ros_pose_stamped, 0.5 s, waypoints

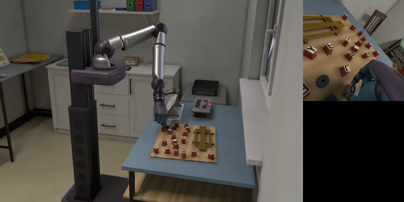R 441 -121 39, 0 0 -100, 38 -93 0, 6, tips 15 32 123, 15 62 124, 6 43 66, -10 41 59, -21 40 54. Base. Camera 750 -1660 750, -22 91 -34, 97 24 1
pose: {position: {x: 0.4411, y: -0.1205, z: 0.0385}, orientation: {x: 0.981, y: 0.194, z: -0.001, w: 0.000}}
gripper: {position: 0.0060}
thumb: {thumb_x: 0.0154, thumb_y: 0.0317, thumb_z: 0.1232}
index: {index_x: 0.0154, index_y: 0.0620, index_z: 0.1244}
middle: {middle_x: 0.0065, middle_y: 0.0435, middle_z: 0.0658}
ring: {ring_x: -0.0097, ring_y: 0.0413, ring_z: 0.0589}
little: {little_x: -0.0214, little_y: 0.0403, little_z: 0.0536}
base: {forward: 0.0000, left: 0.0000, turn_left: 0.000}

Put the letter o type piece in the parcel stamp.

pose: {position: {x: 0.4770, y: -0.0542, z: 0.1225}, orientation: {x: 0.953, y: 0.303, z: 0.000, w: 0.001}}
gripper: {position: 0.0000}
thumb: {thumb_x: 0.0164, thumb_y: 0.0436, thumb_z: 0.1202}
index: {index_x: 0.0178, index_y: 0.0504, index_z: 0.1207}
middle: {middle_x: 0.0065, middle_y: 0.0445, middle_z: 0.0638}
ring: {ring_x: -0.0107, ring_y: 0.0428, ring_z: 0.0555}
little: {little_x: -0.0215, little_y: 0.0417, little_z: 0.0510}
base: {forward: 0.0000, left: -0.0002, turn_left: 0.000}
